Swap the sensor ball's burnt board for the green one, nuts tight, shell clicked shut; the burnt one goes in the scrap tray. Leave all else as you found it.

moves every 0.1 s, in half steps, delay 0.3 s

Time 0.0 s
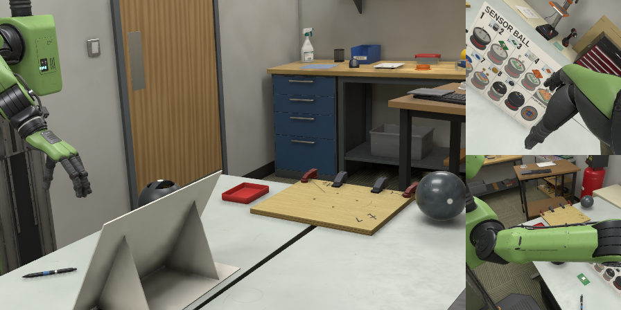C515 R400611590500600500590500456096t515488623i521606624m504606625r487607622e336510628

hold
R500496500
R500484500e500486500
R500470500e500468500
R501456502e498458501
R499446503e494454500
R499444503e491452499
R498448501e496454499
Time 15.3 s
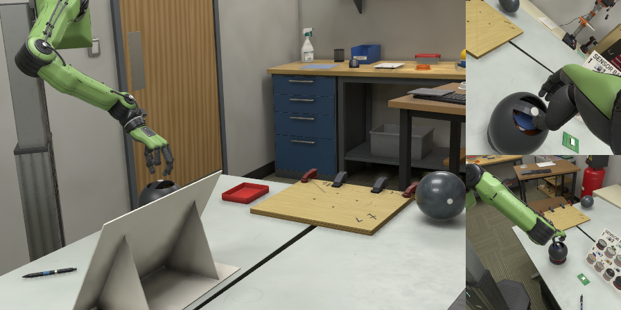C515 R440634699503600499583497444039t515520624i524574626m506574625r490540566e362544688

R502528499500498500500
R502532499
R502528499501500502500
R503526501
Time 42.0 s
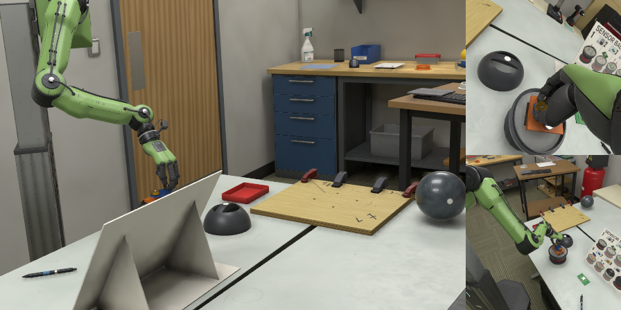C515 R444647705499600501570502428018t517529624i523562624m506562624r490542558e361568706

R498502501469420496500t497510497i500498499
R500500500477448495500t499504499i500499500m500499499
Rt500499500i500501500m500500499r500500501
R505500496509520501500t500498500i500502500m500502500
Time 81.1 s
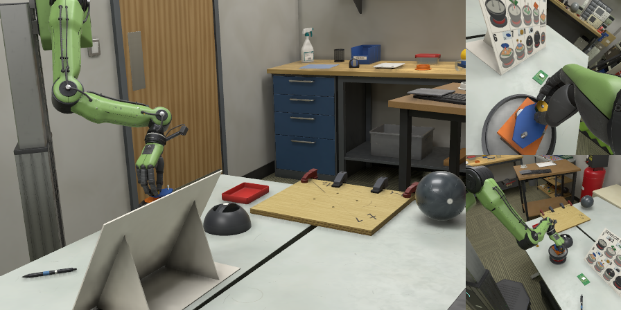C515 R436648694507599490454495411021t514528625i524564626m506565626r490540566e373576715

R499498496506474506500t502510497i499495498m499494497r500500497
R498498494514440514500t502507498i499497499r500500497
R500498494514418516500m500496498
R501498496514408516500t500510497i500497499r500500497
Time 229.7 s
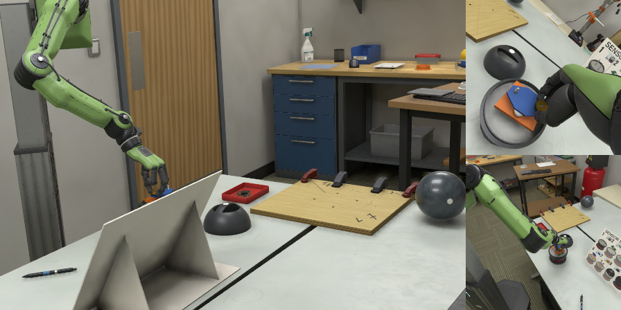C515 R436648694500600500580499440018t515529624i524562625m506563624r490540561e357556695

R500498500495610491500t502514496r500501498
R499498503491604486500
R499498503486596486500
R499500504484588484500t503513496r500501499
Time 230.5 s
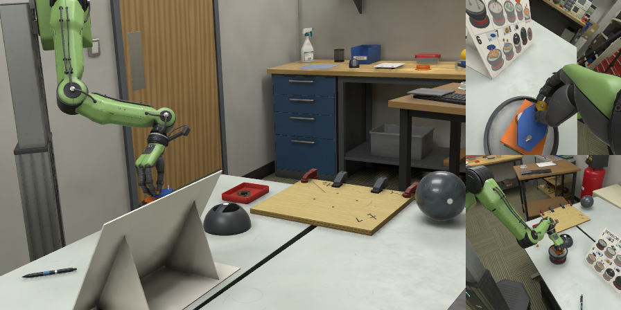C515 R436648694508599486440493420017t514530624i524562625m506562625r490542556e378578718

R500498494516422516500t500496500i500503500m500504500
R501498496515408518500t500495500i500505500m500505500r500499502
R501500497512398515500r500499505
R501500497508392510500t501498500r500499505
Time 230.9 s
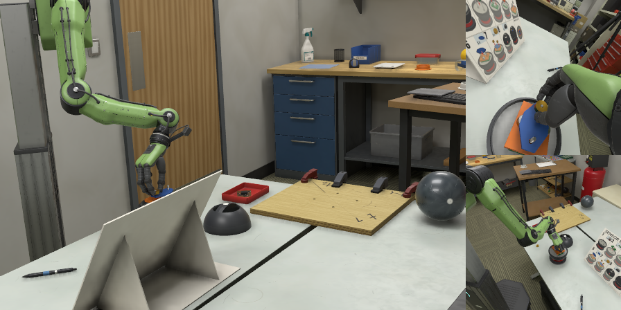C515 R436648694508599486442493419021t514528624i524564625m506565625r490542557e377578718

R502500499505388507500t501500500r500499506
R501500502501384504500
R501502502501384502500r500500503
R499502503499386498500i500499500m500499500r500500502
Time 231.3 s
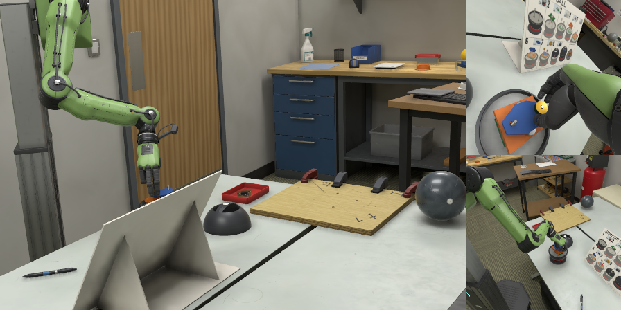C515 R436647693502600498512498401031t514523624i524569625m506569625r490541561e365570708

R499500503495390498500t500504500i500495500m500495500
R499500503487396498500
R499500503475404496500t500504500i500495500m500495500
R498500505468414494500t500504500i500496500m500496500
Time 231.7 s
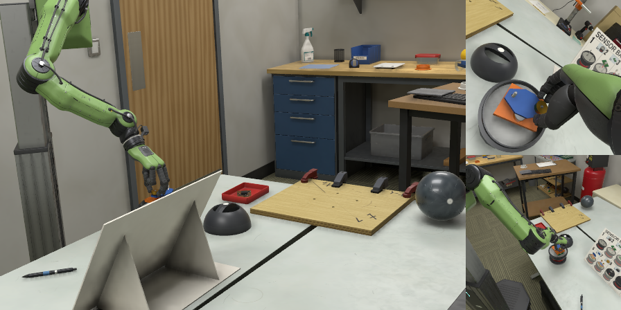C515 R436648694500600499582499443030t515524624i524569625m506570625r490540565e357555695

R497500503473438495500
R498500501484470497500t500502499m500498499
R499500498504510501500t500507498i499497499m500497498r500500498
R502500495523548505500t500512496i499494498m500494497r500500497
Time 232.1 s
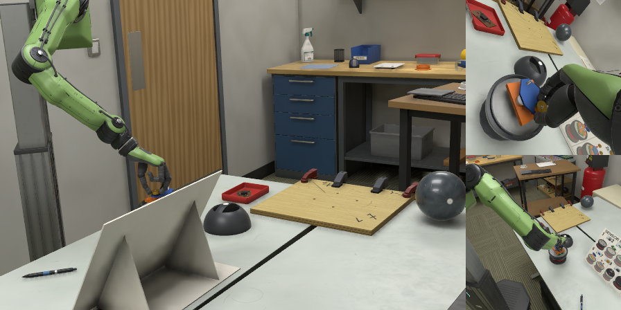C515 R436648694507599484599495512021t515528624i524563626m506564626r490540566e358549691

R504500494532578506500t500513497
R502500495529594505500t500511497r500500497
R502500495522602501500t500508498i499497499m499495499r500500497
R501500497511608500500t500510498i499496499
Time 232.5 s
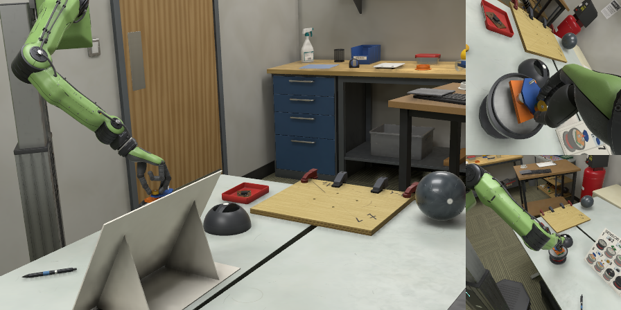C515 R436648694507599485599495510018t516529624i524561625m506563625r490540564e358549691

R499498498504614501500t500512497i499495498m500494498r500501497
R499498498500616500500t501513496
R499498498497616499500m500493497r500501497
R498498501497614497500r500501497
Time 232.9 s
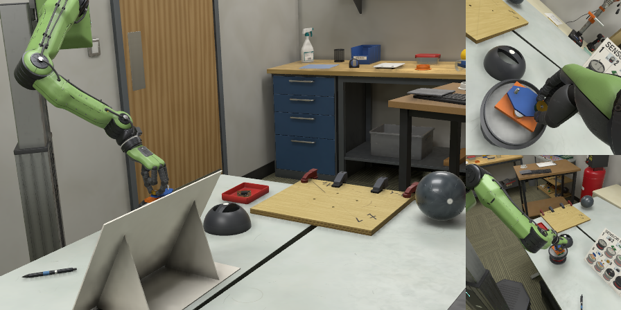C515 R436648694501600500580499440017t515529624i524561625m506562625r490540561e357556695

R498498501493610492500
R499498503489604487500
R497498503486594484500r500501499
R497498503483586483500t502511497
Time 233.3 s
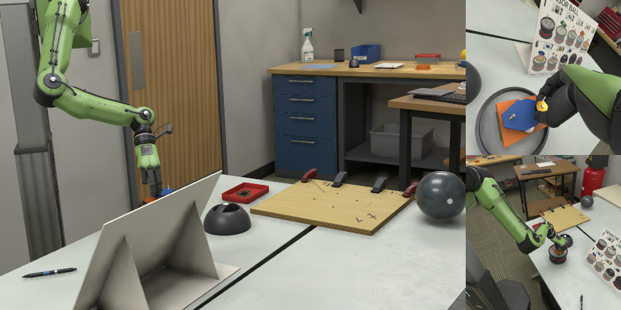C515 R436648694502600498507498400017t515530624i524561625m506563625r490541557e365571708

R499498503485562488500t501505499i499497499m500496499
R499498503492532494500t500499500i500499500m500499500r500499501
Rt500498500i500501500m500501500
Rt500497500i500502500m500502500
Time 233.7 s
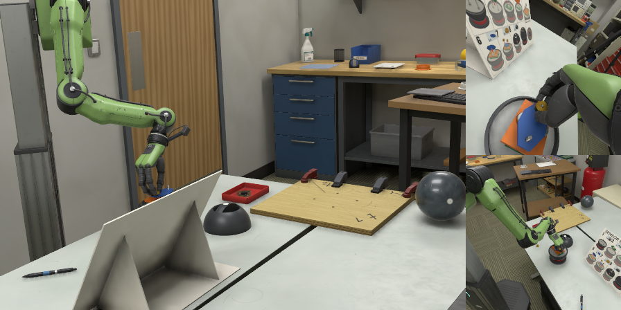C515 R436648694509598484435493424017t515530623i524561625m506563625r490543556e380579720

Rt500496500i500503500m500504500
R499500498500500500500i500503500
Ri500503500
Ri500503500m500502500r500499502
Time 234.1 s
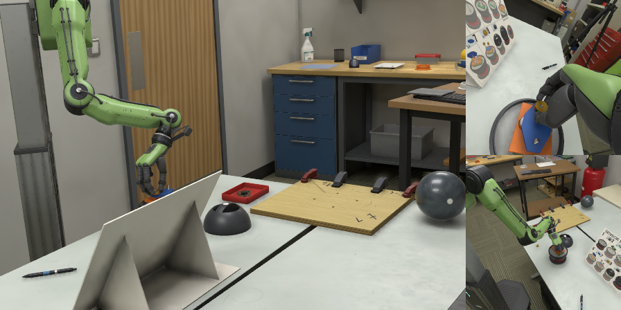C515 R436647694509598481429493430021t515528624i525564625m506565625r490542557e381579720

Ri499503500r500499505
Rr500499506
hold
hold
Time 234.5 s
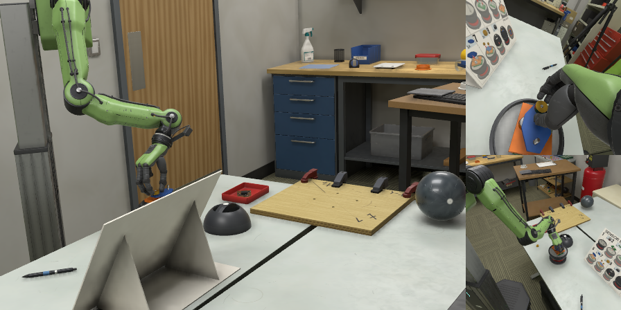C515 R436648694509598481429492430028t515525624i525567625m506569626r490541557e381579720

R499498498509468507500t500499501r500500502
R501498496515434514500
R501500496517412517500r500500502
R501500496514404516500
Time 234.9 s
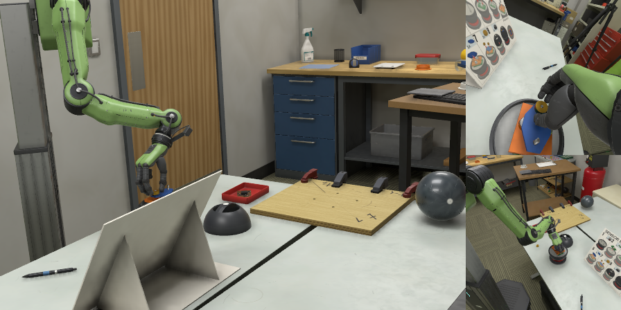C515 R436647694509598481429492430029t515525624i524569625m506570626r490540563e381579720

R501500497509396514500
R503500501506390511500r500500501
R501500502504386505500
R501500502503384501500
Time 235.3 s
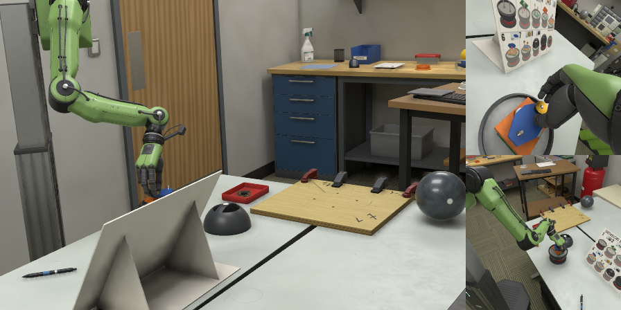C515 R436647693504600495480496402031t514524625i524569625m506570626r490540565e370575712

R501500502500384500500
R499500503497386499500t500505500i500496500m500495500
R499502503491392499500t500506500
R499500503482400498500t500506500i500495500m500494500
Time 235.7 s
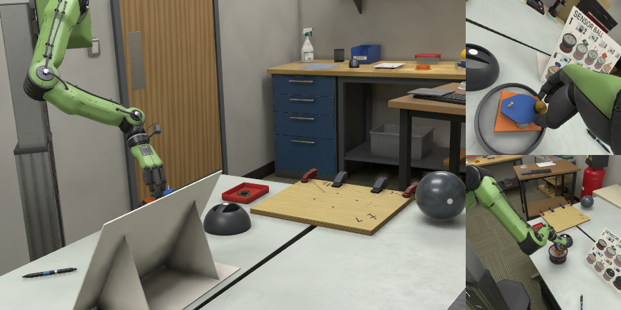C515 R436647693500600499559500419031t515524625i524569625m506570626r490540566e359561700

R499500503473410497500t500505500i500495500m500495500
R497500503468422494500t501503499i500499500m500498499
R497500503477450495500t501508497i500498499m500497498r500500498
R499500503493484498500t500514495i499496498m500494496r500500497
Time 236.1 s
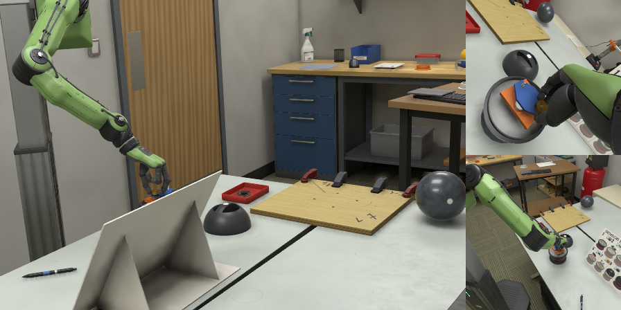C515 R436647694504599490600496495021t515529625i524565625m506564626r490540566e358549691

R504500499513526502500t499509497i499497499m500496498
R505498496527562505500r500500497
R505498496531584504500r500500497
R504498494527596503500
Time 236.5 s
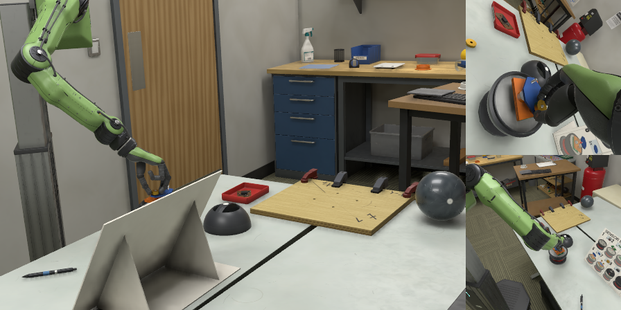C515 R436648694510597480597495525018t516531624i524564625m506564625r490540564e357549691

R503498497517606500500r500501497
R501500497507612502500t500510497m500495498
R501498497503616501500t501512497i500497499r500501497
R500498500500616500500t501514497r500501497
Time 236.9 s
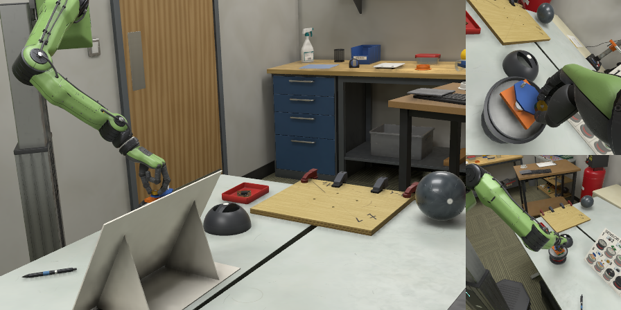C515 R436648694501600497595498469018t515530624i523563625m506564625r490540561e357551692

R500498500497616497500
R500498500496612495500t501514496i499496499m499494498r500501499
R498498501492608490500t502514496
R498498501489602487500
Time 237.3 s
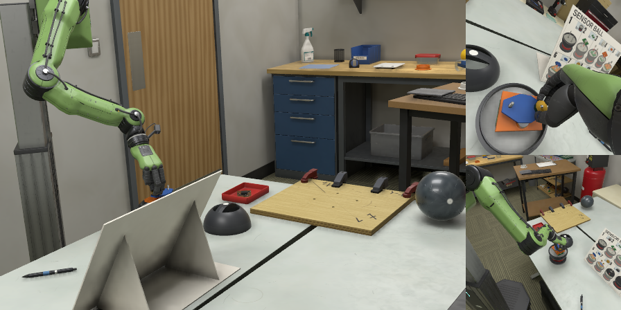C515 R436648694501600500540499408018t514530624i524563625m507563624r490542557e360565703

R498498501486592484500
R497500503484580484500t502510497i499496499m500495499
R498500501488550489500t501503499i500499499m500498499
R497498499495516498500t500499500i500501500m500501500
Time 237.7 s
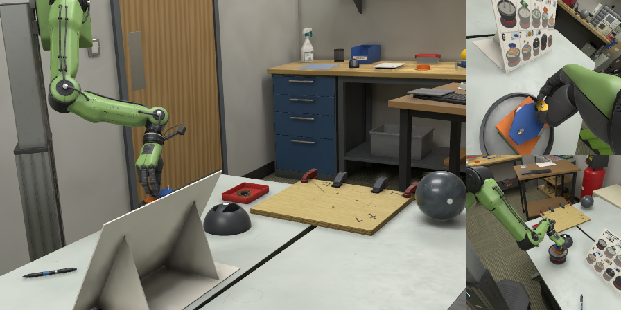C515 R436648694507599490454495411017t513531624i523563625m506563625r490543556e376578717

R499498496506474506500t500497500i500502500m500502500
R500498494515438514500t500497500i500503500m500503500
R500500494516414516500t500496500i500504500m500504500
R501500497514404516500m500503500
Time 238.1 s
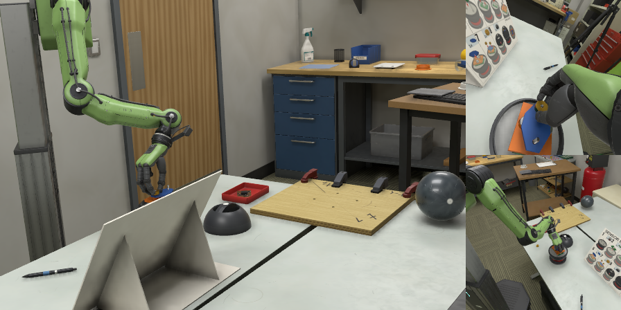C515 R436647694508598481430492429019t513530624i524564625m506564625r490543556e380579720

R500500500509396514500t500498500i500501500
R502500499505390509500r500499501
R500500500504384505500t501499500i500501500m500501500r500499505
R501500502503382501500r500498506
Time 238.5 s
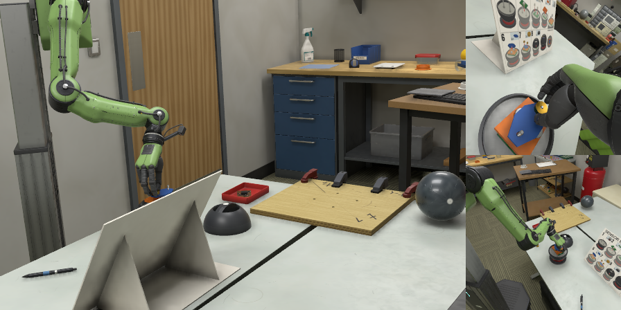C515 R436648693504600495480496402028t513525624i524568625m506568625r490543556e370575712

R501500504500384500500r500498506
R499500504497388499500t501504500i500497500m501496500r500499506
R499500504491392499500i500496500
R499500503482398498500t501504500m500496500
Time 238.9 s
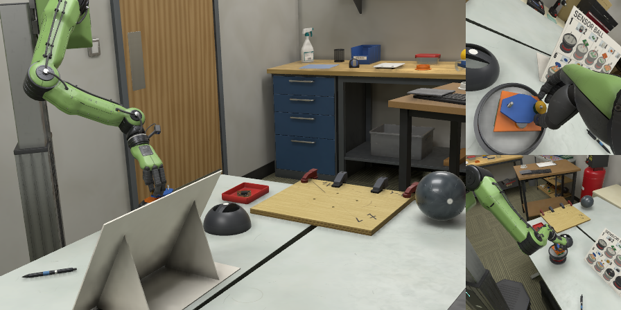C515 R436647693500600499567500426030t514524624i524569625m506569625r490541561e358557697

R497500503473408497500t500504500i500496500m500496500
R497500503468422494500i500496500m500496500
R499500503477450495500t500499500i500501500m500501500
R499500503493484498500t500505499i500499500m500498499r500500499
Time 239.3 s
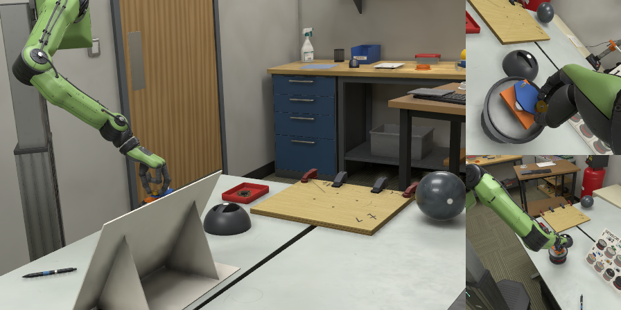C515 R436648694503600492599496486023t515527624i524566625m507565625r490540566e358550692

R502500499513526502500t500511497i499497499m500496498r500500497
R503500497527562505500t500507498i499498499m500497499
R504498494531584504500t501507498i499498499m500496499r500500497
R502498495527596503500t502508498r500500497
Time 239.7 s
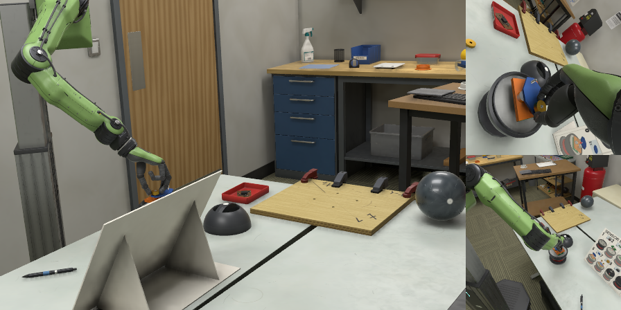C515 R436648694511597480597495525021t515528624i524564625m506564625r490540566e357549691

R503498497517606500500t502509498i500497500m499496499
R502500499507612502500i500496499m499496498r500500497
R502498499502614499500t501511497m500496498r500501497
R502498499499616498500t502513497i499495499m500496499
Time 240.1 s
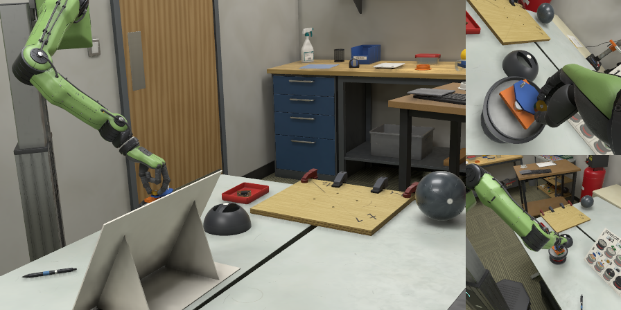C515 R436648694501600497595498469019t515530624i523564625m507563625r490540562e357551692

R502498499497616497500t502514496i499495499m500496499r500501497
R501498502496614495500
R500498500492606490500t503515496i499494498m500495498r500501498
R500500500489600487500t503514496
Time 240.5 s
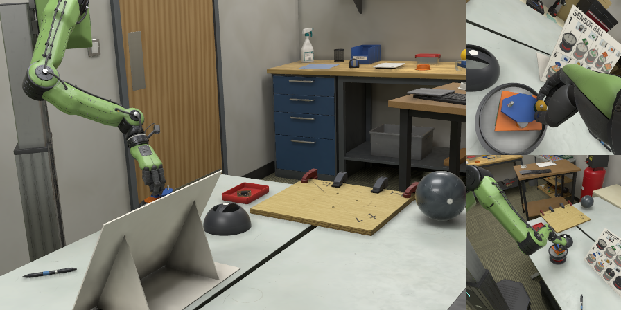C515 R436648694501600500540499408018t514530624i524563625m506562624r490541559e360565703

R499498503486592484500
R499498503484580484500t503510498i499496499m500496499r500501500
R500500500488550489500t501503499i500498499m500498499r500501500
R500500500494522496500t500499500i500501500m500501500r500499500
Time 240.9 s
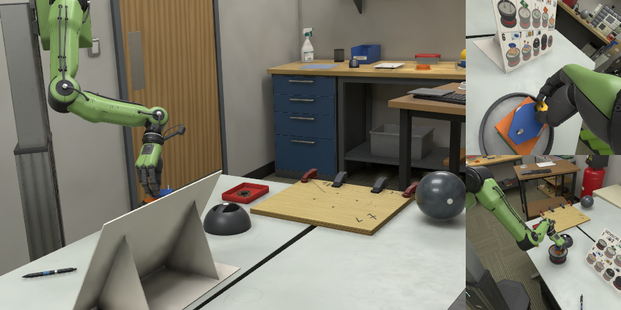C515 R436648694506600492463495407017t514530624i524563625m506562625r490542556e373576715

R499500498497506499500t500497500i500502500m500502500r500499500
Rt500496500i500503500m500503500
R499500498500500500500t500495500i500504500m500504500
Rt501495500m500505500r500499504
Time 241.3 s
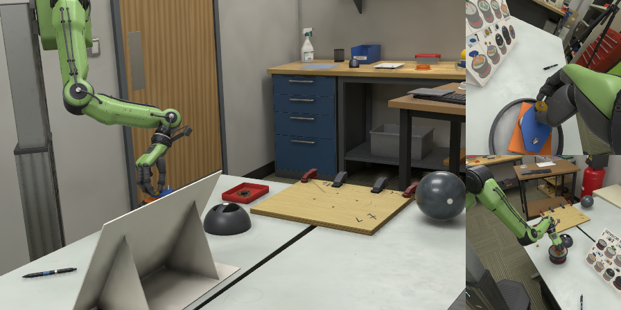C515 R436648694509598481429493430019t514530624i524564625m506563625r490543556e380579720

Rt502495500i499503500r500498506
R499500498506480504500t502496501r500498506
R501500497513448512500t502497501r500500506
R501498496516422516500r500500504
